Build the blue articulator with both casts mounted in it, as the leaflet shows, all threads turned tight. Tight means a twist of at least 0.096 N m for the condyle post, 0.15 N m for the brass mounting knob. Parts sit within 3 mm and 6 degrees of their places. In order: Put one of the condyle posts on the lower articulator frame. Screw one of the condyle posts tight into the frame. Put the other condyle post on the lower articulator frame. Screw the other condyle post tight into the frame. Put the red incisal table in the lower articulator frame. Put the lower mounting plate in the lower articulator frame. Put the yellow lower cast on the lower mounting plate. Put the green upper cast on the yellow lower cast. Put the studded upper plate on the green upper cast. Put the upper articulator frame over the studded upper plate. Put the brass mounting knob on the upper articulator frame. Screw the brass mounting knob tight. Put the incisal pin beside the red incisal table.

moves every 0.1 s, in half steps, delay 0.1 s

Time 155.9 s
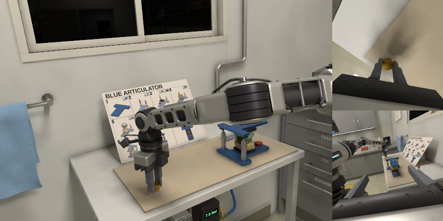C516 R657552503408515464463494593110e731601485 L483608422500600500555500583027e538536378

hold
hold
hold
hold
L516490512
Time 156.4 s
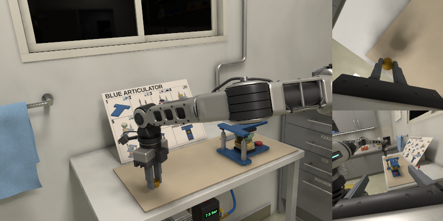C516 R657552503408515464463494593110e731601485 L483608422501600500555500583027e538536378

L534480524
L555468538
L573462549
L580458554
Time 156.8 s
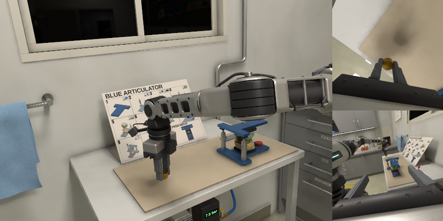C516 R657552503408515464463494593110e731601485 L494602429500600500555500583027e540533375

L581456555
L581458555
L582462557500498500500
L583464559
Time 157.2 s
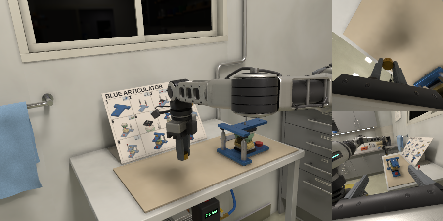C516 R657552503408515464463494593110e731601485 L510594440500600500555500583027e540532374

L583466559
L585468558501500497500
L585470558
L585472558
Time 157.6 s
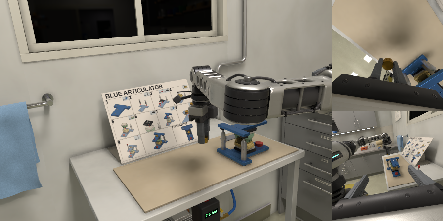C516 R657552503408515464463494593110e731601485 L530586454500600500554500584027e537539382

L585474558e480544571
L586476560e485542584
L587478561500498500500e489540591
L586484560e496526599
